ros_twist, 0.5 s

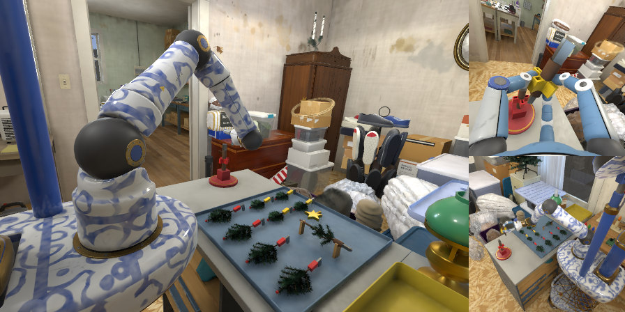R 595 356 257, 41 91 -12, 89 -42 -19, 22, tips 0 -26 146, 12 8 145, -14 9 145. Base. Camera 7 -445 456, 56 77 -29, 82 -58 5

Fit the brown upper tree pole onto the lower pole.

twist: {linear: {x: -0.022, y: 0.086, z: 0.015}, angular: {x: 0.15, y: -0.38, z: 0.62}}
gripper: {position: 0.007}
thumb: {thumb_x: 0.000, thumb_y: 0.000, thumb_z: 0.000}
index: {index_x: 0.000, index_y: 0.000, index_z: 0.000}
middle: {middle_x: 0.000, middle_y: 0.000, middle_z: 0.000}
cmd_vel: {linear: {x: 0.000, y: 0.000}, angular: {z: 0.000}}
